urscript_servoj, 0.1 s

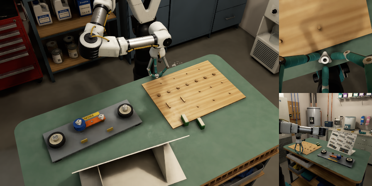R joints 80 41 -98 127 -106 83 47, 313 -79 16, 0 0 -100, -76 -65 0, 27, tips 0 -20 199, 18 10 199, -17 10 199. Torso joints 398. Base. Camera 1289 -651 1066, -62 29 -73, 45 89 -2
servoj([1.3896, 0.7132, -1.7117, 2.2108, -1.8549, 1.4465, 0.8131])
rq_move(215)
set_thumb([0.000, -0.020, 0.199])
set_index([0.018, 0.010, 0.199])
set_middle([-0.017, 0.010, 0.199])
set_torso([0.398])
set_base([0.000, 0.000, 0.0000])

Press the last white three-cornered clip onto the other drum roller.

servoj([1.3864, 0.7136, -1.7137, 2.2098, -1.8599, 1.4438, 0.8129])
rq_move(216)
set_thumb([0.000, -0.019, 0.199])
